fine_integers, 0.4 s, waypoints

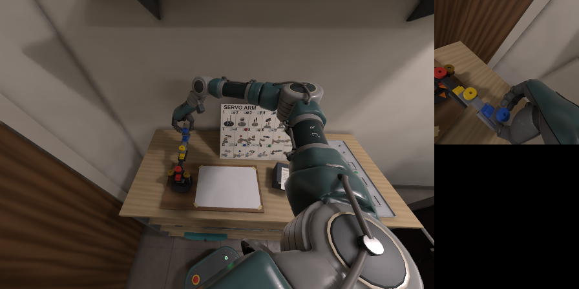R 620 -149 216, 0 -1 -100, 41 91 -1, 30, tips 15 24 124, 24 69 125, 7 69 125, -10 40 66, -21 39 60. Base. Head -29 50. Camera 121 -42 686, 56 -31 -77, -49 -87 0
62034,-14874,21573,-6532,-30719,127,3025,1503,2402,12447,2388,6918,12546,667,6937,12510,-975,4039,6626,-2101,3885,5979,0,0,0,-5071,8714

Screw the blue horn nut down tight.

62055,-14699,21334,2798,-31275,47,3015,1493,2414,12447,2385,6901,12543,576,6910,12504,-985,4008,6569,-2073,3877,5986,-13,8,0,-5058,8721
